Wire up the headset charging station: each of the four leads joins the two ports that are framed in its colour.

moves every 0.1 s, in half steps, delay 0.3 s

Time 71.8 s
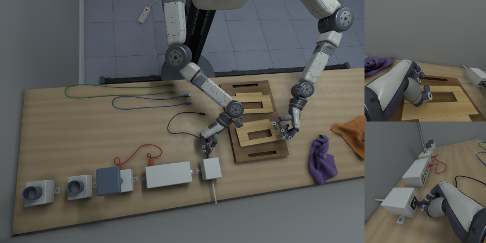C572 R554718285505564423400500493000t514540624i516557626m506544567r490541559l479540554e516677377 L632706306434561456459520589011t517472606i517435608m507457574r490460566l479461560e684653419

hold
R500500500t501502499i501496498m500500501r500500501l500500501 L496500501
Rt500496500i500502499m500501503r500498503l500500502 L475498506503504494500
R502496502t500492500i499506499m500501504r500497504l501498504 L443498513506510491500
R500484514t500492500i499507499m500501504r500498504 L405494520509518483500
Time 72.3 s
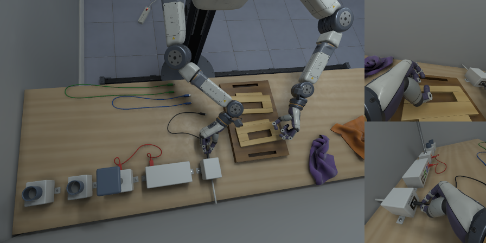C572 R554718285505564423400500493000t515539624i516556626m506544567r490541559l479541554e516678377 L632706306434561456459520589011t517472606i517435608m507457574r490460566l479461560e684653419

R495470530500498500500i499506500l500499503 L378498528512522478500
R483452550505490497500i499503500m500500502l500500502 L365494530513524474500
R473438562507482493500r500501501e397516507 L367496530513524474500e448418414
R457440564515468486500m500499501l500500501e368510512 L365496531513526474500e432414411
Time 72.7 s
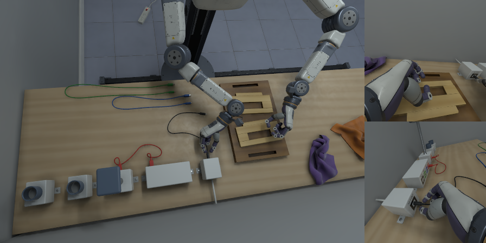C572 R554716288506564423400500493008t515531624i515563625m507545572r491539564l479539558e513678377 L617705309436569466470518593011t517472606i517435608m507457574r490460566l479461560e682644411

R448454552517458483500r500501501e357504520 L365496531515526474500e414412410
R442468541520450479500m500499501r499501501e351496529 L358496532515526474500e392412408
R443476535520446479500e358486534 L356498532515526474500e375412414
R444478533522446479500m500499501e366476538 L356500532513526474500e363424426
